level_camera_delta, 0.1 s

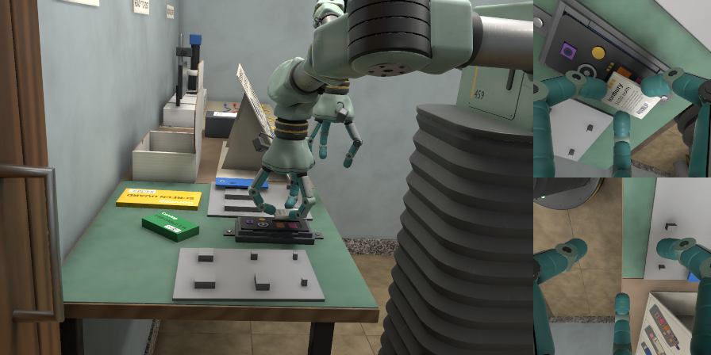R 158 268 1050, 0 100 0, -90 0 43, 76, tips 0 -46 146, 40 23 147, -39 23 147. L 56 327 836, 0 100 0, 36 0 93, 36, tips 0 28 133, 20 -12 132, -22 -13 133. Base. Camera 1235, 2 29 96, 100 -7 0

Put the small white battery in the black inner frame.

R500500500500500500500t500500500i500500500m500500500 L500500503500509500486t500497499i499501499m502504498 B500500500
